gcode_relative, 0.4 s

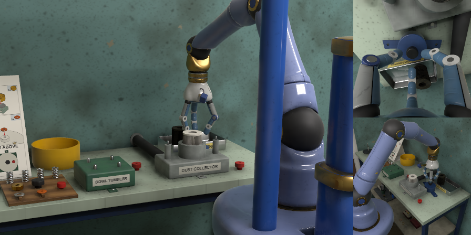R 546 47 94, 1 0 -100, 67 74 0, 43, tips 0 -30 147, 25 15 146, -26 15 147. Base. Camera -1069 747 521, 91 -36 -22, -36 -93 1

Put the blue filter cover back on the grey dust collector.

G91 G1 X-1.1 Y-0.7 Z-14.9 A0.0 B0.0 C0.0 S41.3
M100 (thumb) 0.0 1.3 0.4
M100 (index) -1.3 -0.6 -0.1
M100 (middle) 1.1 -0.3 0.2
